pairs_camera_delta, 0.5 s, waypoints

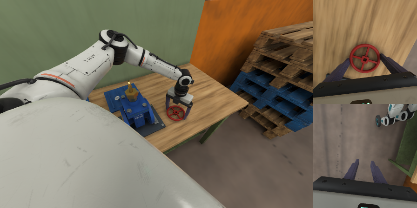R 650 294 3, 0 66 75, -44 -67 59, 45. L 124 52 662, 0 66 75, 79 46 -41, 119. Base. Head 40 49. Camera 1324, 0 -66 -75

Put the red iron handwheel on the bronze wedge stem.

R: position x=+0 y=+0 z=+0 | L: position x=-3 y=-20 z=-25 rotation rx=+0.0 ry=-0.1 rz=+0.1 grip=-8
